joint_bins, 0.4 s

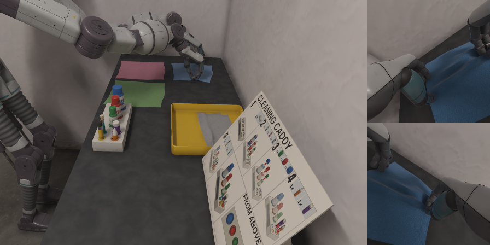R joints 74 -5 -72 50 21 -64 63, 852 215 20, 0 1 -100, 100 -3 0, 0, tips 22 52 151, 28 70 154, 6 58 151. L joints 49 19 2 69 21 -68 -10, 856 420 29, -1 1 -100, -100 2 1, 49, tips 21 -23 153, 31 -93 155, 6 -92 154. Torso joints 528. Base. Camera 716 -1167 611, 6 84 -54, 100 -4 6

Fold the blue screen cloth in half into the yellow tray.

128 128 128 128 128 128 128 0 128 128 128 128 128 128 128 128 128 128 128 128 127 128 129 128 107 129 127 128 127 129 127 128 128 128 128 128 128 128
